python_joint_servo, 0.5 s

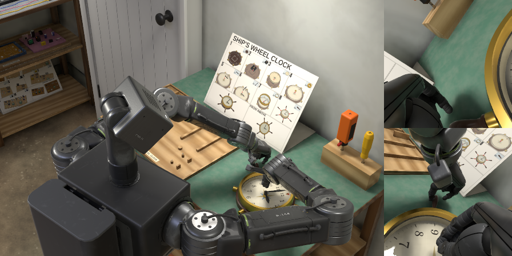R joints 87 44 -106 103 56 -40 62, 551 -103 863, -6 20 -98, 95 31 1, 0, tips 14 41 103, 20 46 105, 5 37 102, -9 37 47, -18 35 43. L joints 95 -2 -136 57 81 -29 52, 663 -13 821, 6 13 -99, -91 41 0, 16, tips 14 -19 104, 13 -59 105, 5 -36 62, -8 -34 54, -18 -32 50. Torso joints 686. Base. Camera -530 -652 2054, 61 48 -63, 61 -79 -1
right.servo_j([1.513, 0.776, -1.851, 1.806, 0.985, -0.701, 1.083])
right.gripper.move(0.000)
right.move_thumb(0.014, 0.041, 0.103)
right.move_index(0.020, 0.046, 0.105)
right.move_middle(0.005, 0.037, 0.102)
right.move_ring(-0.009, 0.037, 0.047)
right.move_little(-0.018, 0.035, 0.043)
left.servo_j([1.651, -0.032, -2.375, 0.997, 1.417, -0.515, 0.909])
left.gripper.move(0.016)
left.move_thumb(0.014, -0.019, 0.104)
left.move_index(0.013, -0.059, 0.105)
left.move_middle(0.005, -0.036, 0.062)
left.move_ring(-0.008, -0.034, 0.054)
left.move_little(-0.018, -0.032, 0.050)
torso.move(0.686)
base.move(0.000, 0.000, 0.000)

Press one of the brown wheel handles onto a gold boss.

right.servo_j([1.506, 0.773, -1.854, 1.803, 0.980, -0.698, 1.085])
right.move_thumb(0.014, 0.053, 0.098)
right.move_index(0.018, 0.038, 0.102)
right.move_middle(0.004, 0.035, 0.102)
right.move_little(-0.017, 0.035, 0.043)
left.servo_j([1.741, 0.101, -2.242, 1.183, 1.267, -0.717, 1.117])
left.gripper.move(0.007)
left.move_thumb(0.013, -0.027, 0.103)
left.move_index(0.013, -0.053, 0.104)
left.move_little(-0.018, -0.033, 0.049)
